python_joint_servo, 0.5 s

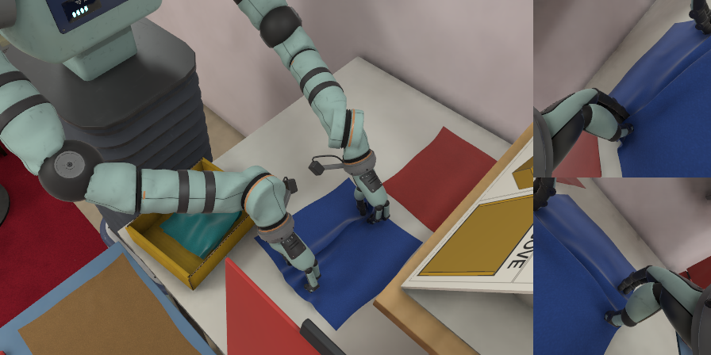R joints 62 15 -71 55 44 -68 94, 594 -37 13, 0 0 -100, 99 -11 0, 42, tips 13 14 104, 17 67 105, 3 71 105. L joints 43 18 -31 60 34 -60 44, 619 154 12, 3 -1 -100, -100 9 -3, 7, tips 13 -31 104, 17 -52 105, 3 -51 105. Torso joints 313. Base. Camera 773 -317 780, -40 43 -81, 74 67 -1
right.servo_j([1.075, 0.256, -1.231, 0.960, 0.770, -1.187, 1.632])
right.gripper.move(0.042)
right.move_thumb(0.013, 0.014, 0.104)
right.move_index(0.017, 0.067, 0.105)
right.move_middle(0.003, 0.071, 0.105)
left.servo_j([0.755, 0.316, -0.538, 1.040, 0.599, -1.049, 0.772])
left.gripper.move(0.007)
left.move_thumb(0.013, -0.031, 0.104)
left.move_index(0.017, -0.052, 0.105)
left.move_middle(0.003, -0.051, 0.105)
torso.move(0.313)
base.move(0.000, 0.000, 0.000)

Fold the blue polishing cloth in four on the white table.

right.servo_j([1.074, 0.253, -1.233, 0.953, 0.767, -1.181, 1.631])
right.gripper.move(0.046)
right.move_thumb(0.013, 0.009, 0.105)
right.move_index(0.017, 0.070, 0.106)
right.move_middle(0.003, 0.070, 0.105)
left.servo_j([0.756, 0.314, -0.539, 1.034, 0.598, -1.043, 0.770])
left.gripper.move(0.010)
left.move_thumb(0.013, -0.030, 0.104)
left.move_index(0.017, -0.051, 0.105)
